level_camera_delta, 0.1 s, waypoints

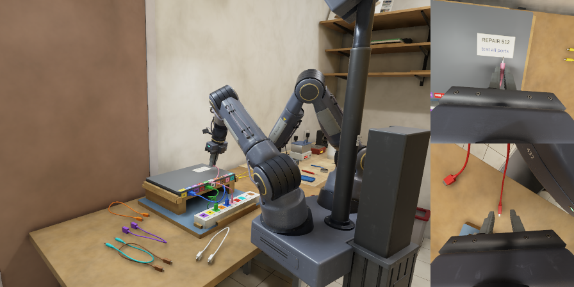R 269 471 1085, 17 99 -3, -17 0 -99, 35. L -5 385 1321, -19 97 18, 68 0 73, 9. Base. Camera 543, 0 21 98, 100 -2 0

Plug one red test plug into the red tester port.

R502509502500500500490 L500500500500499500491 B501500500
